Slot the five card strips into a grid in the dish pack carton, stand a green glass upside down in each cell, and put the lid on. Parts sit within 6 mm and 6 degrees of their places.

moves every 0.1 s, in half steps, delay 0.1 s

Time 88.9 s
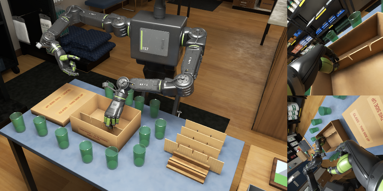C537 R422671537595500468489594468043t515507625i515587625m506544575r490540566l478539559e404636639 L468724487495599491542510590006t515464624i524443625m506443625r490459563l478461557e558665500

L503496503r500500502
L503496503r500501501
L503496503
L503496503
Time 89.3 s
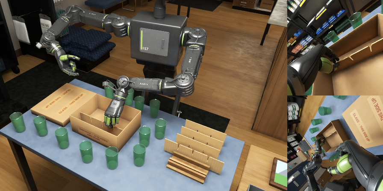C537 R423671537595500468489594468043t515507625i515587625m506544575r490540566l478539559e404636639 L469723487495599491541510590006t515463624i524443625m506443626r490460566l479461559e558665500

L503496503
L503496503
L503496503e490494502
hold
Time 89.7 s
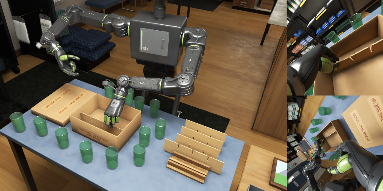C537 R423671537595500468489594468043t515507625i515587625m506544575r490540566l478539559e404636639 L468722487495599491541510590006t515463624i524443625m506443626r490460566l479461559e558664499

hold
hold
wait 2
L507502504
L509502503
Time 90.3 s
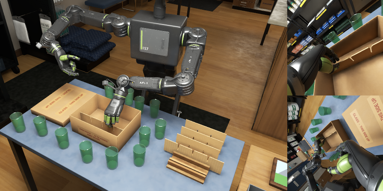C537 R423671537595500468489594468043t515507625i515587625m506544575r490540566l478539559e404636639 L468722487495599491542510590006t515463624i524443625m506443626r490460566l479461559e558663499

hold
hold
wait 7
L503498503
L503494503
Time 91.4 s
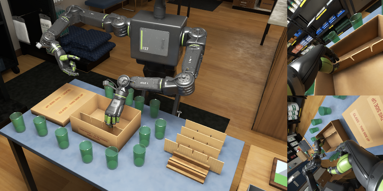C537 R423671537595500468489594468043t515507625i515587625m506544575r490540566l478539559e404636639 L469722487495599491541510590006t515463624i524443625m506443626r490460566l479461559e558663499

L504492504
L504490504
L503488503
L504488501
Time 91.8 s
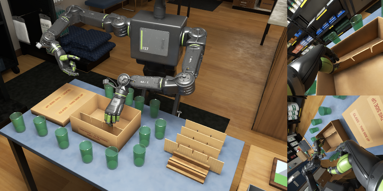C537 R423671537595500468489594468043t515507625i515587625m506544575r490540566l478539559e404636639 L469719487495599491542510590006t515463624i524443625m506443626r490460566l479461559e558662499

L504492501
L503496503
hold
hold
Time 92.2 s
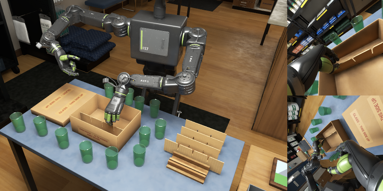C537 R423671537595500468489594468043t515507625i515587625m506544575r490540566l478539559e404636639 L469718487495599491541510590006t515463624i524443625m506443626r490460566l479461559e559662498

hold
L503488503
L503476503
L503460503
L504450504e494472494
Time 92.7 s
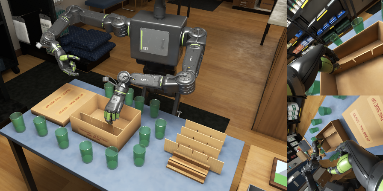C537 R423671537595500468489594468043t515507625i515587625m506544575r490540566l478539559e404636639 L469714487495599491542510590006t515463624i524443625m506443626r490460566l479461559e559659498

L503454503
L503468503
L504486504
L503496503
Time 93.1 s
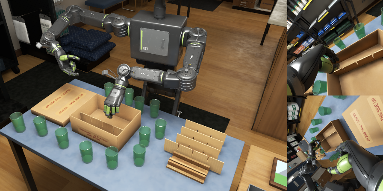C537 R423671537595500468489594468043t515507625i515587625m506544575r490540566l478539559e404636639 L469706487495599491542510590006t515463624i524443625m506443626r490460566l479461559e559655497

hold
hold
L528502494t500506500i500494500m500494500
L557502480t500507500i500493500m500493500
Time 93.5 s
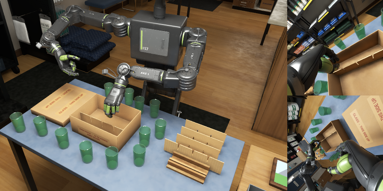C537 R422671537595500468489594468043t515507625i515587625m506544575r490540566l478539559e404636639 L469705487495599491542510590006t515463624i524443625m506443626r490460566l479461559e559655497

L590502466501502499500e584496484
L612504457e607490486
L622504453503502500500
L620502454503504497500
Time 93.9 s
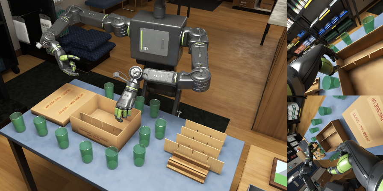C537 R423671537595500468489594468043t515507625i515587625m506544575r490540566l478539559e404636639 L487706479495600492542510590019t515470624i524436625m506436626r490460566l479461559e577653493

L620502454503504497500
L619502453e605488523
L622504453501502499500e598484530
L622504453501504499500e590484536
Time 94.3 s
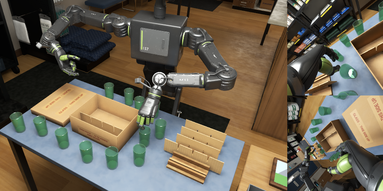C537 R423671537595500468489594468043t515507625i515587625m506544575r490540566l478539559e404636639 L516706467496600493545508589019t515470624i524436625m506436626r490460566l479461559e611650499

L622504453
L622504453501502499500
L622504453503502497500
L622504453501502499500
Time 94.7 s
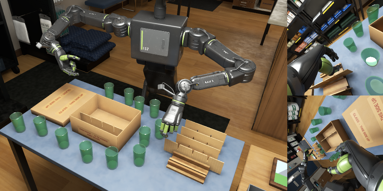C537 R423671537595500468489594468043t515507625i515587625m506544575r490540566l478539559e404636639 L539706457497600494547507588019t515470624i524436625m506436626r490460566l479461559e627648508

L618512454501504499500e533490529
L611524459e517494517
L587530467501502499500
L559532479
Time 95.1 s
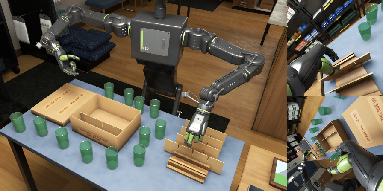C537 R423671537595500468489594468043t515507625i515587625m506544575r490540566l478539559e404636639 L567710445498600496549505587019t515470624i524436625m506436626r490460566l479461559e640645520

L529520492
hold
hold
hold
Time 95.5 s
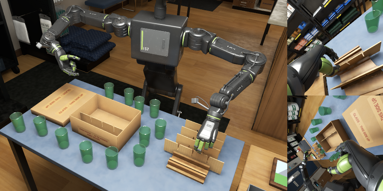C537 R423671537595500468489594468043t515507625i515587625m506544575r490540566l478539559e404636639 L572713443498600496549504587019t515470624i524436625m506436626r490460566l479461559e641646521

hold
R502502504
hold
R500502506
L502502504
hold
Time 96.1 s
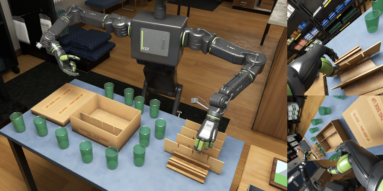C537 R423671537595500468489594468043t515507625i515587625m506544575r490540566l478539559e404636639 L572713443498600496549504587019t515470624i524436625m506436626r490460566l479461559e641646520

hold
L502514504
L502528504499500501500t500496500i500505500m500506499
L500540506
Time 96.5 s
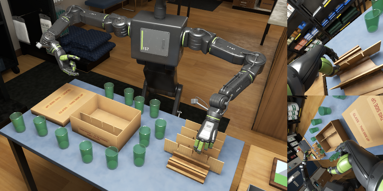C537 R422671538595500468489594468043t515507625i515587625m506544575r490540566l478539559e404636639 L572715443498600496549504587019t515470624i524436625m506436626r490460566l479461559e641646520

L500546506t500496500i500505500m500505500
L500540506t500496500i500505500m500504500
L500528506i500505500m500504500
L502514504t500497500i500505500m500505500
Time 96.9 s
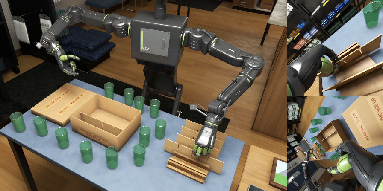C537 R423671538595500468489594468043t515507625i515587625m506544575r490540566l478539559e404636639 L572723443497600496549505587007t515465624i524443626m506443625r490460566l479461559e640649519

Lt500496500i500506500m500505500
Lm500504500
R500502503 Lt499500500i500501500m500501500
L500500506t500495498i499502498m499502498r500500499
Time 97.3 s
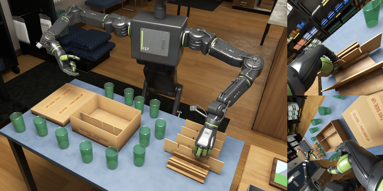C537 R422671538595500468489594468043t515507625i515587625m506544575r490540566l478539559e404636639 L572724443497600496549505587001t515463625i524448626m507448626r490460566l479461559e639649519

L500494506t501490496i498504497m499504497r500500497l500499498
L500474503t502487495i498505497m499505497l501500497
L500452503r500500497l501499497
L502422504r500500497l501499498
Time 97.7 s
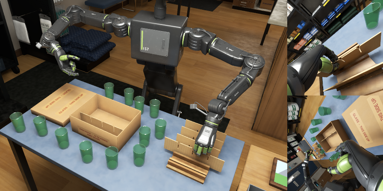C537 R422671537595500468489594468043t515507625i515587625m506544575r490540566l478539559e404636639 L572720443497600496549505587000t515461623i523448625m506448625r490460563l479461557e640649520

L500398506t501490497i499506498r500500497l501499498e493470487
L493392507r500500497l500500498
L481402515500498500500
L450436535500496500500r500499497l500500498
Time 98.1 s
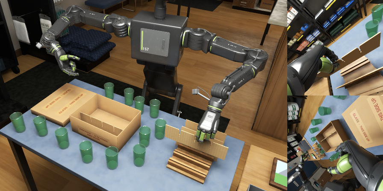C537 R422671538595500468489594468043t515507625i515587625m506544575r490540566l478539559e404636639 L570696444497600495549506587000t515461624i523448625m506448625r490460560l479460554e643641522

L421474554500494500500
L401496563500492500500
L394502568500492500500r499499498l500499499
L393504572500492500500e422500429
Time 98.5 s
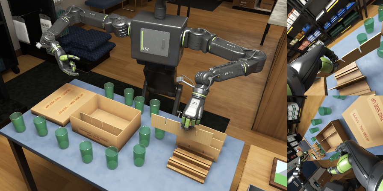C537 R422671537595500468489594468043t515507625i515587625m506544575r490540566l478539559e404636639 L550692457498600495544506590000t515461624i523448625m506448625r490459557l479460552e635641514

L393506572501492501500
L393504569501492501500r500498499l500499499
L394506571501492499500
L394504571501490499500e371508438
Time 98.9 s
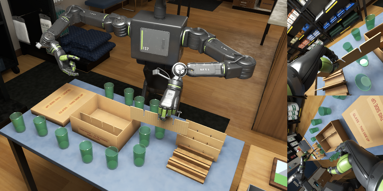C537 R422671537595500468489594468043t515507625i515587625m506544575r490540566l478539559e404636639 L526693472498600495538505592000t515461624i523448625m506448625r490457556l478458551e616642501

L394504574501490501500e366502450
Re488512469 L394504574500492500500
L394504571500492500500
L394504571501492501500
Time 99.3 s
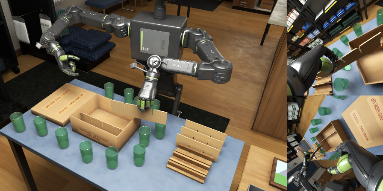C537 R422670538595500468489594467043t515507625i515587625m506544575r490540566l478539559e404635639 L502693487499600495532505595000t515461624i523448625m506448625r490457556l478458551e586642492

L394508574501492501500
L394504574500492500500
R504500504 L399502569500494500500e372512530
L420504559500494500500e402506531
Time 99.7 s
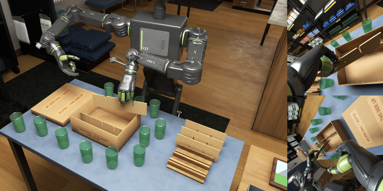C537 R422671538595500468489594468043t515507625i515587625m506544575r490540566l478539559e404635639 L479694502499600496526504597000t515461624i523448625m506448625r490457556l478458551e556645496

L446504542
L474502522
hold
hold
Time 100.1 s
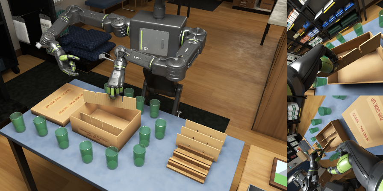C537 R422671538595500468489594468043t515507625i515587625m506544575r490540566l478539559e404636639 L471695508500600495524505597000t515461624i523448625m506448625r490457556l478458551e546645500

L504500504501500501500
hold
L502502504t500489496
L503508503499500501500
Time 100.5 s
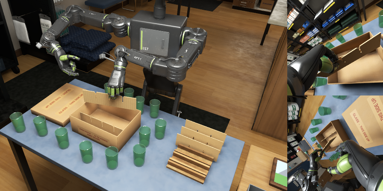C537 R422671538595500468489594468043t515507625i515587625m506544575r490540566l478539559e404636639 L471695508499600496524504597000t515461624i523448625m506448625r490457556l478458551e547645500

L503514503
L503520503499500501500
L503528503
L503538503499500501500
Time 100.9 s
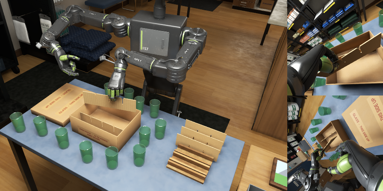C537 R422671538595500468489594468043t515507625i515587625m506544575r490540566l478539559e404636639 L471698508498600495524505597000t515461624i523448625m506448625r490457556l478458551e547647500

L504548504e504542504
L504558504e505564510
L504568504e509578514
L504572504e512586519
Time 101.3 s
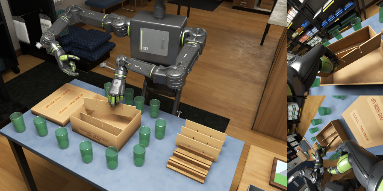C537 R422671538595500468489594468043t515507625i515587625m506544575r490540566l478539559e404635639 L471711508498600495524506597000t515461624i523448625m506448625r490457556l478458551e548660502

L504568501e512572519
L504554501e510554518
L503538503e507542515
L504520504e503526511
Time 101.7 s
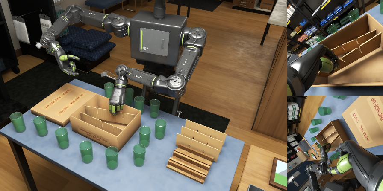C537 R422671538595500468489594468043t515507625i515587625m506544575r490540566l478539559e404636639 L471723508498600495524506597000t515461624i523448625m506448625r490457556l478458551e550673506

hold
hold
hold
L501502501499512499500
L499504499499522499500
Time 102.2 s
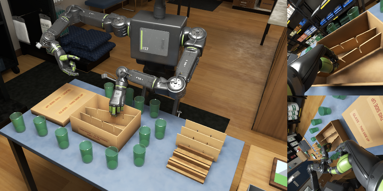C537 R422671538595500468489594468043t515507625i515587625m506544575r490540566l478539559e404635639 L471724508498600495525506597000t515461624i523448625m506448625r490457556l478458551e551674506

L500504497499524501500
L503504497499524501500
L503504500500520500500
L503504500500516500500
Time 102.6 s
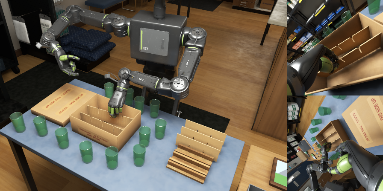C537 R422671538595500468489594468043t515507625i515587625m506544575r490540566l478539559e404635639 L471725507497600494542507590000t515461624i523448625m506448625r490457556l478458551e555673504

L501504501500512500500
L501504501500510500500
L501502501
hold
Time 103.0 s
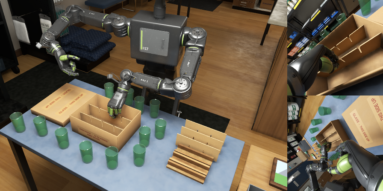C537 R422671538595500468489594468043t515507625i515587625m506544575r490540566l478539559e404635639 L470725506496600494550507586000t515461624i523448625m506448625r490457556l478458551e557672503

hold
L503504503499500501500
L503506503497502503500
L503506503
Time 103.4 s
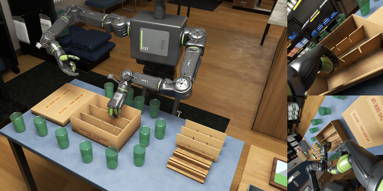C537 R422671538595500468489594468043t515507625i515587625m506544575r490540566l478539559e404635639 L470726506496600494550508586000t515461624i523448625m506448625r490457556l478458551e558673503

Lt500492497i499504498m500504498
L503502503t500497499i500501499m500501499
L503502503t500501500i500499500m500499500
L503504503t500501500i500498500m500498500
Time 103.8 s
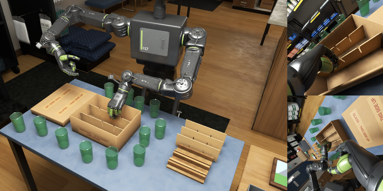C537 R422671538595500468489594468043t515507625i515587625m506544575r490540566l478539559e404635639 L470726506495600493550508586000t514462624i523448625m506448625r490457556l478458551e558673503

L503506503t500501500
hold
hold
L503498503
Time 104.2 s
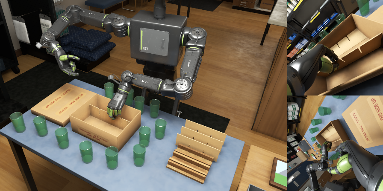C537 R422671538595500468489594468043t515507625i515587625m506544575r490540566l478539559e404635639 L470727506495600493550508586003t514463624i523446625m506446625r490457556l478458551e558673503

L503494503
L503492503
L503492503
L503494503e496490496
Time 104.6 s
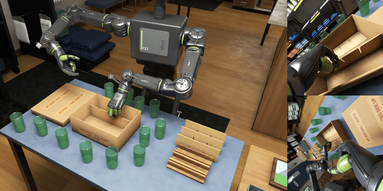C537 R422671538595500468489594468043t515507625i515587625m506544575r490540566l478539559e404635639 L470725506495600493550508586003t514463624i523445625m506446625r490457556l478458551e558673503

L504494501
L503494503
L503494503
L503494503
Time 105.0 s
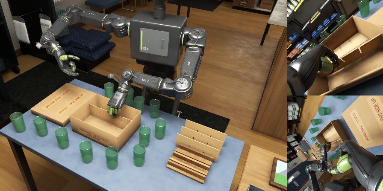C537 R422671538595500468489594468043t515507625i515587625m506544575r490540566l478539559e404636639 L470724506495600493550508586003t514463624i523445625m506446625r490457556l478458551e557671502

L503496503
L503496503
L503494503
hold
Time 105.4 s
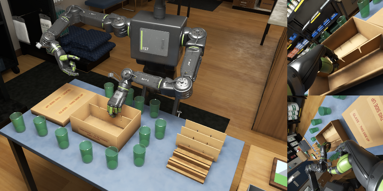C537 R422671538595500468489594468043t515507625i515587625m506544575r490540566l478539559e404636639 L470723506495600493550508586003t514463624i523445625m506446625r490457556l478458551e557671502

L503498503
hold
hold
L503500503
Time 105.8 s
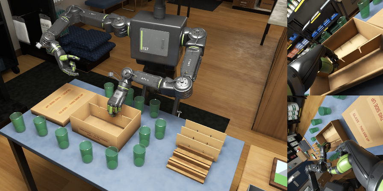C537 R422671538595500468489594468043t515507625i515587625m506544575r490540566l478539559e404636639 L470722506495600493550508586003t514463624i523445625m506446625r490457556l478458551e557671502

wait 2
L503506503
L503510503
L504514504
L503518503t501497501i500503501m501504501r500503510l501503509
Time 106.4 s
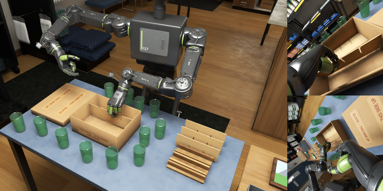C537 R422671538595500468489594468043t515507625i515587625m506544575r490540566l478539559e404636639 L470723506495600493551508586003t514463624i523445625m506446625r490457556l478458551e557671502

L503518503
L503514503t500496500i500504500
Lt500496498i500502498m499501498l500500502
Lt501490496i499503498m499503497r500499498l500499498
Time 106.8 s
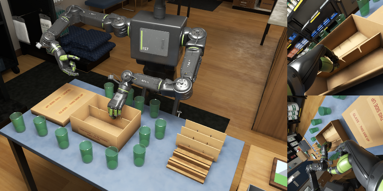C537 R422671538595500468489594468043t515507625i515587625m506544575r490540566l478539559e404636639 L470726506495600493550508586000t515463625i524447626m507448626r490460565l479461560e558673503

Lt501486494i498505497m499505496r500500497l501500497
Lt501488496r500500497l501499497
Li499506498m500506497r500500497l501499497
Lr500500497
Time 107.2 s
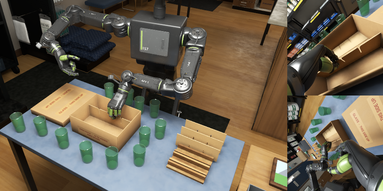C537 R422671538595500468489594468043t515507625i515587625m506544575r490540566l478539559e404636639 L470726506495600493550508586000t515461624i523447625m506447625r490460562l479460557e558673503

L503498503l500500498
L503496503m499506497r500499497l500500498
hold
Lt501488496r500499497l500499498
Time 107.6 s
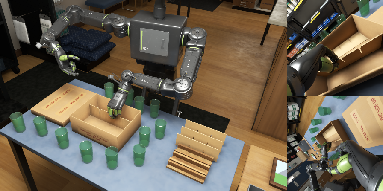C537 R422671538595500468489594468043t515507625i515587625m506544575r490540566l478539559e404636639 L470726506495600493550508586000t515461624i524448625m507447625r490459559l479460554e558673503

hold
hold
L503498503500494500500r500499499l500499498
L503496503500488500500
L502492504500484500500
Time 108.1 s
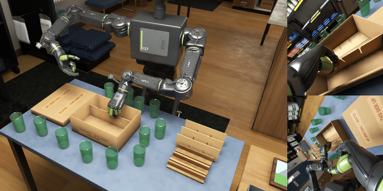C537 R422671538595500468489594468043t515507625i515587625m506544575r490540566l478539559e404636639 L470725506495600493548508588000t515461624i524448625m506447625r490458557l478458551e557673503

L503490503500480500500
L503486503500480500500e478494506
L503478503500482500500
L503460503499488499500
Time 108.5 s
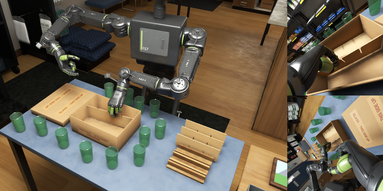C537 R422671538595500468489594468043t515507625i515587625m506544575r490540566l478539559e404636639 L470723506496600493536508593000t515461624i524448625m506447625r490458556l478458551e554673504

L503444503
L503434503500498500500
L503432503e494464489
L503432503e495460487
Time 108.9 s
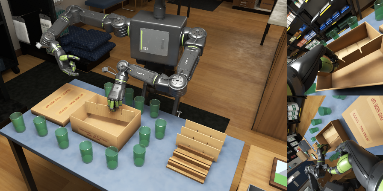C537 R422671538595500468489594468043t515507625i515587625m506544575r490540566l478539559e404636639 L470711506497600492531508595000t515461624i524448625m506447625r490458556l478458551e551668503

L503432503
L502446504
L502460504
L503480503
